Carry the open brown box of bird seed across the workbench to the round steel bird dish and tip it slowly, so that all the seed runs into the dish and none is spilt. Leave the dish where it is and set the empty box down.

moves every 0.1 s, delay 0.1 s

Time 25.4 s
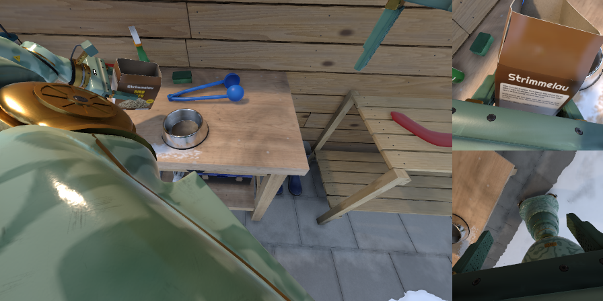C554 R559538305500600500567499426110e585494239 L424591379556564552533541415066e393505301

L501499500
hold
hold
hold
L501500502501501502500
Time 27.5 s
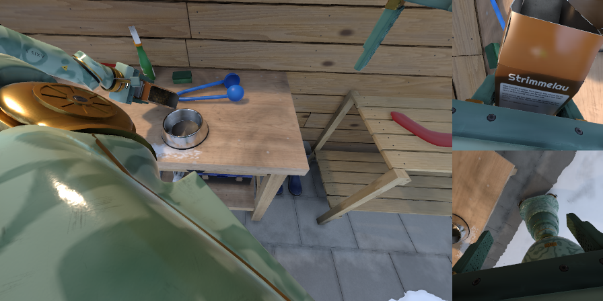C554 R559538305500600500567499426110e584494239 L430604391532572562462569439066e394513312

L509495502508506508500
L509495502507506507500
L509496502507506507500
L508496501507505506500
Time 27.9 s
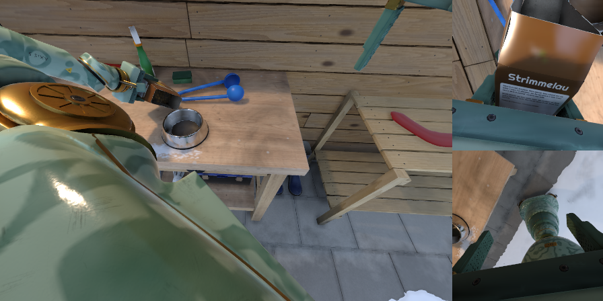C554 R559538305500600500567499426110e585494239 L433602392530568567450571450066e393514312

L508495500507504505500
L507495500506504505500
L507495500506504505500
L507496501506504505500
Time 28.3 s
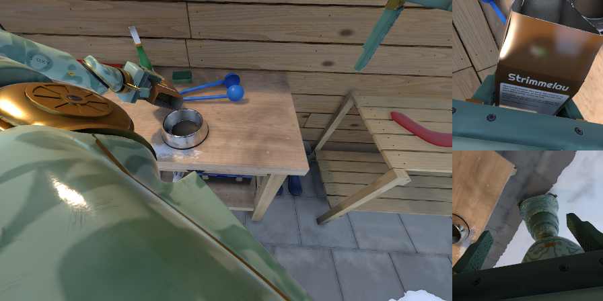C554 R559538305500600500567499426110e585494239 L436600392529564571441571460066e392515311

L507496500506504504500
L506496500506504504500
L506496500506503505500
L507497499506503505500
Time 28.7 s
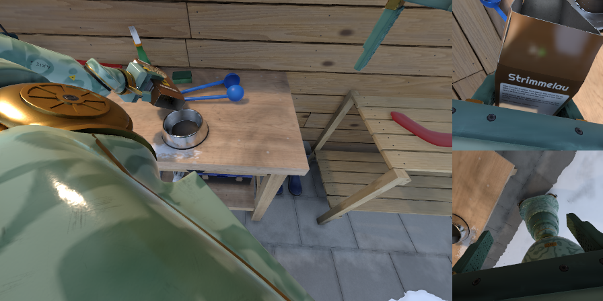C554 R559538305500600500567499426110e585494239 L438599392529560574435570469066e391517310

L507497499506504504500
L506496499506504504500
L506496499506504504500
L507497499507504504500
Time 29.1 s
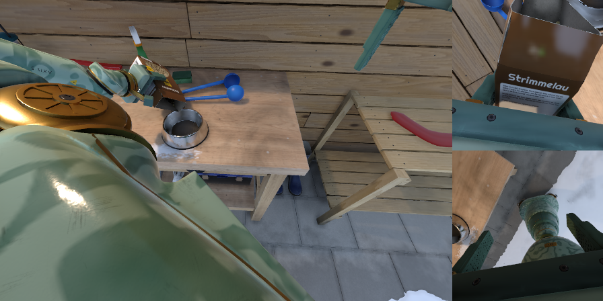C554 R559538305500600500567499426110e585494239 L440597391530556577430568479066e391519309

L507497499507504504500
L506497498506504504500
L506497498506503503500
L506497498506503503500
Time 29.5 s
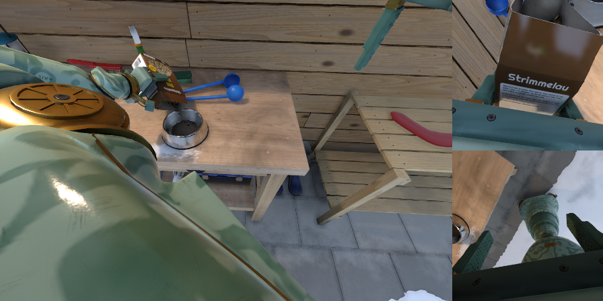C554 R559538305500600500567499426110e585494239 L442596390532550580425566489066e389521307

L506497497506504503500
L506497497506504504500
L507497497507504504500
L507497497507504503500
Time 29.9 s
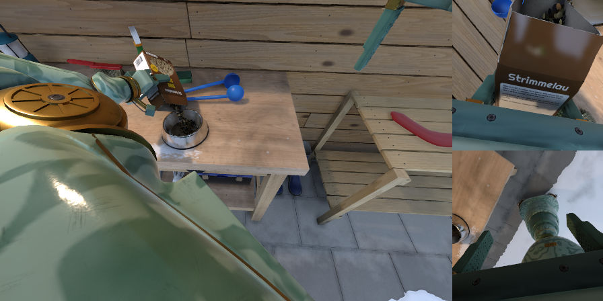C554 R559538305500600500567499426110e585494239 L444595389534545583422562499066e388524306

L506497496507504503500
L506498496506504503500
L506499496506504503500
L506499496507504503500
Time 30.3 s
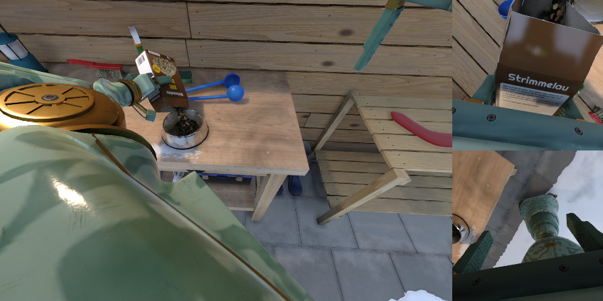C554 R559538305500600500567499426110e585494239 L446593387537538585419558509066e387527304

L506498495507504503500
L506498494507504503500
L506499494508504503500
L506500495508504502500
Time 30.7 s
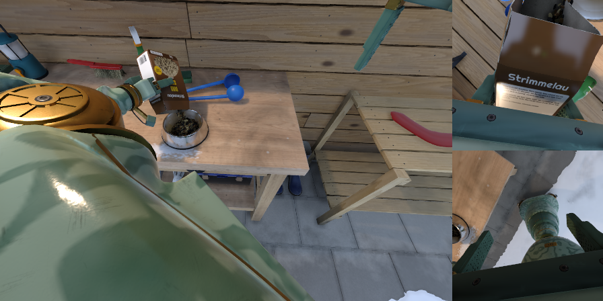C554 R559538305500600500567500426110e585494239 L448592384541531586418553520066e386530301

L506500496507504502500
L504500497505503502500e496508486
L503500498503502501500
hold
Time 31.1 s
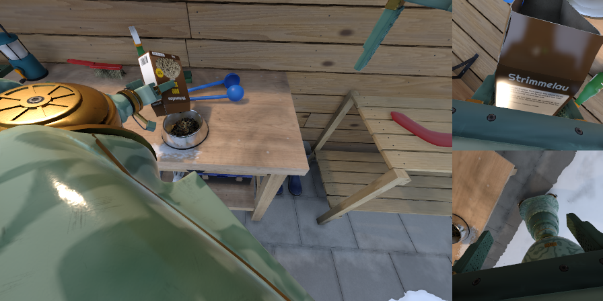C554 R559538305500600500567500426110e585494239 L449592383544525586418550528066e385534298

L502501500
hold
hold
L501501502499499500500
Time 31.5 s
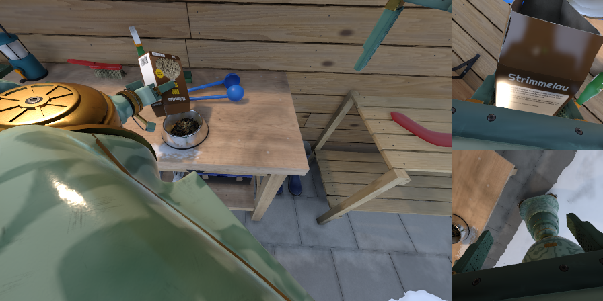C554 R559538305500600500567499426110e585494239 L449592383544525586418550528066e385534298

L500501504496498499500
L497502507492496497500
L495502510488493496500
L493503512486491495500
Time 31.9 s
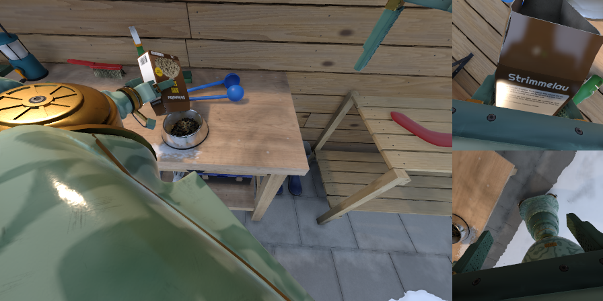C554 R559538305500600500567499426110e585494239 L448593385540532586418555518066e386530301

L492503512485491494500
L490504511485491493500
L489504510485490492500
L489504508485490492500
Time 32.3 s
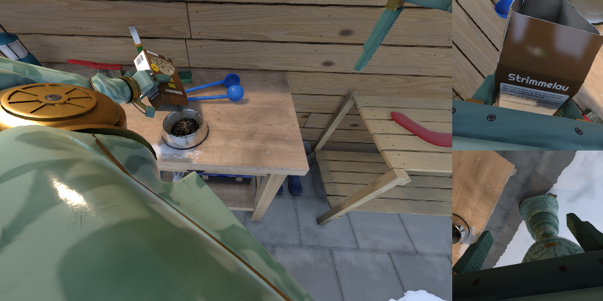C554 R559538305500600500567499426110e585494239 L443594390533547582424564494066e388522306

L489503507485491491500
L489502506486491490500
L489500505486491490500
L491495504487493488500
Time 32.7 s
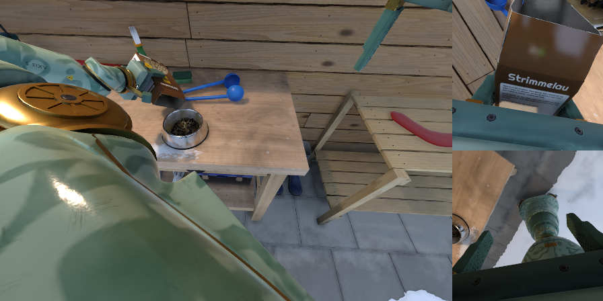C554 R559538305500600500567499426110e585494239 L438595392530560574435570470066e392515308

L496491503488495486500
L505490500489495485500
L516490497489496485500
L529491494489496485500
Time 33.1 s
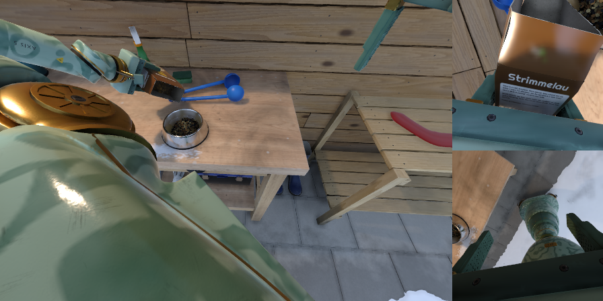C554 R559538305500600500567499426110e585494239 L439591392538565566454575453066e394509308

L538492492489496485500
L547493490488495485500
L552494489489496485500
L556496487489496485500
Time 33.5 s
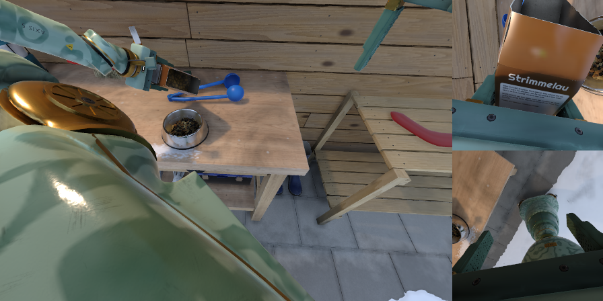C554 R559538305500600500567499426110e585494239 L457588387548566558474574438066e398505314

L558496487490496485500
L559497487490496486500
L559498487490497486500
L558500487490497487500
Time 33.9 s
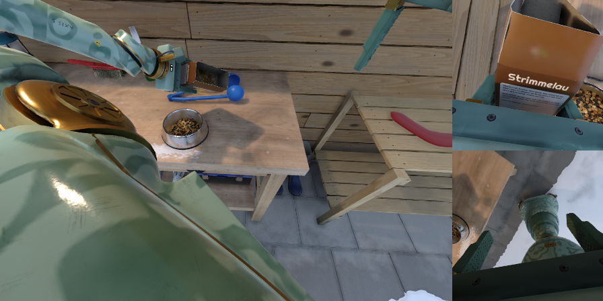C554 R559538305500600500567499426110e584494239 L480587381558563551493567426066e401510323

L559501487491497487500
L558502487491496487500
L558503487490496486500
L558504487490496486500
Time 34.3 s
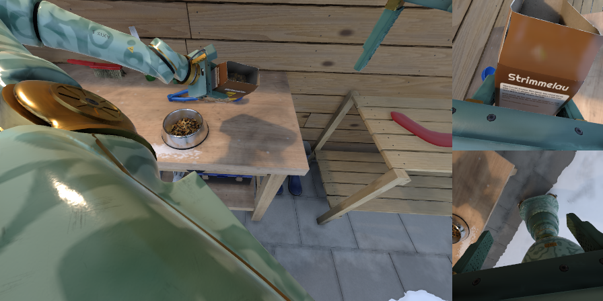C554 R559538305500600500567499426110e585494239 L504587375567558546509556417066e406526335

L558506488490496486500
L557509488489496485500
L554511488489496485500
L549514489489496485500
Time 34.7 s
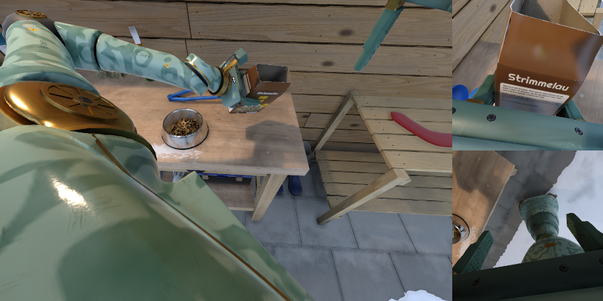C554 R559538305500600500567499426110e584494239 L527590370575550542524539411066e418544346

L544518490488496484500
L537521492488495484500
L530524494489495485500
L521527496490496486500
